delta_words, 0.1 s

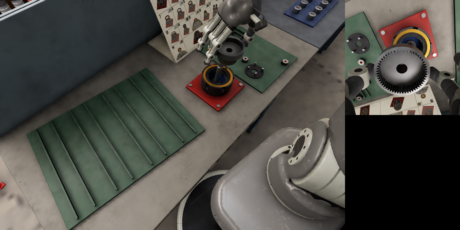R 180 472 536, 0 100 0, -94 0 -34, 87, tips 0 -57 176, 30 94 176, 0 53 178, -30 95 176. Base. Camera 670, -2 86 50, 100 2 0

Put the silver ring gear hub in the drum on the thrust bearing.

R left 20 down 4 near 16 tipaway 0 close 15t500528496i500500500m500460492r500501500 B500500500
